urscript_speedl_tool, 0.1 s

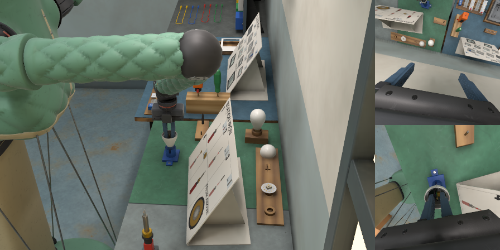R -103 931 1335, 0 100 0, 100 0 -8, 14. L 262 398 1498, 0 100 0, 10 0 99, 110. Camera 1037, -2 56 83, 100 4 0

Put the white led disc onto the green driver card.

speedl(in_tool([0.001, -0.001, -0.061, 0.00, 0.00, 0.00]), a=5) # right
rq_move(222) # right
speedl(in_tool([0.000, 0.000, 0.000, 0.00, 0.00, 0.00]), a=5) # left
rq_move(0) # left
